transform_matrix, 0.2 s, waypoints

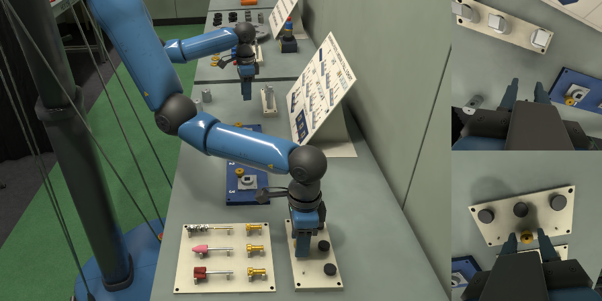R 406 -561 41, 0 0 -100, -26 -96 0, 44. L 485 107 89, 0 0 -100, -13 -99 0, 36. Base. Camera 131 -1085 707, 18 80 -57, 97 -25 -5
right matrix: 0.964 -0.265 -0.003 0.406 -0.265 -0.964 -0.002 -0.561 -0.002 0.003 -1.000 0.041; gripper: 0.044
left matrix: 0.991 -0.132 0.001 0.485 -0.132 -0.991 -0.003 0.107 0.002 0.003 -1.000 0.089; gripper: 0.036
base: 0.000 0.000 0.000

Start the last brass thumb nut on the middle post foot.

right matrix: 0.964 -0.265 -0.003 0.406 -0.265 -0.964 -0.003 -0.561 -0.002 0.003 -1.000 0.041; gripper: 0.004
